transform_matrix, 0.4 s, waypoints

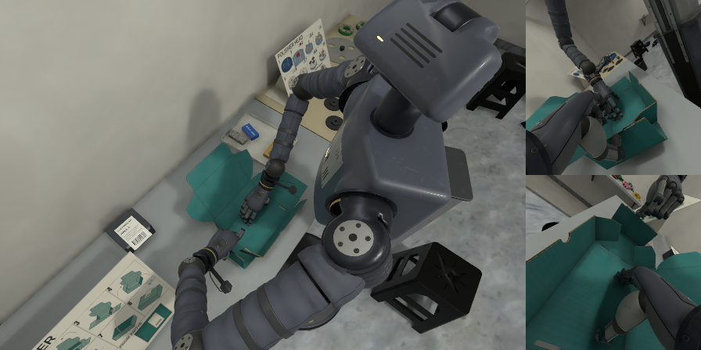R 283 -61 15, -2 5 -100, 45 89 3, 96, tips 15 -12 122, 21 105 124, 4 106 125, -13 107 122, -28 104 102. L 325 121 116, -13 -30 -95, 37 87 -32, 28, tips 16 -17 106, 16 -77 108, 6 -43 75, -10 -40 66, -21 -39 60. Base. Camera 219 409 1077, 7 -52 -85, -97 -23 6
right matrix: -0.894 0.447 -0.019 0.283 0.446 0.894 0.048 -0.061 0.039 0.035 -0.999 0.015; gripper: 0.096; thumb: 0.015 -0.012 0.122; index: 0.021 0.105 0.124; middle: 0.004 0.106 0.125; ring: -0.013 0.107 0.122; little: -0.028 0.104 0.102
left matrix: -0.921 0.368 -0.127 0.325 0.390 0.871 -0.299 0.121 0.001 -0.325 -0.946 0.116; gripper: 0.028; thumb: 0.016 -0.017 0.106; index: 0.016 -0.077 0.108; middle: 0.006 -0.043 0.075; ring: -0.010 -0.040 0.066; little: -0.021 -0.039 0.060
base: 0.000 0.000 0.000

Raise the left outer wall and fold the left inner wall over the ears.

right matrix: -0.894 0.446 -0.042 0.279 0.445 0.895 0.030 -0.063 0.051 0.009 -0.999 -0.003; thumb: 0.020 -0.008 0.123; middle: 0.005 0.114 0.125
left matrix: -0.921 0.367 -0.133 0.300 0.390 0.869 -0.303 0.057 0.004 -0.331 -0.944 0.132; thumb: 0.017 -0.018 0.106; middle: 0.006 -0.043 0.074; ring: -0.010 -0.041 0.065
